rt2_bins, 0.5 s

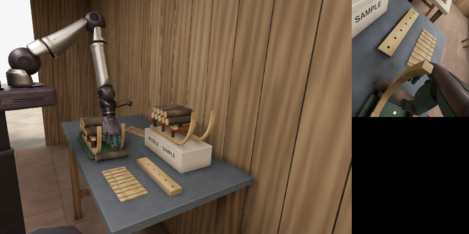R 293 -289 82, 11 27 -96, -36 -89 -29, 44, tips 15 17 124, 24 76 126, 6 77 125, -10 40 66, -22 39 60. Base. Camera -265 -1095 465, 76 60 -24, 63 -77 4

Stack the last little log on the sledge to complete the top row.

0 131 135 103 126 129 128 145 128 128 128 128 128 128 128 126 128 128 128 128 128 128 128 128 128 128
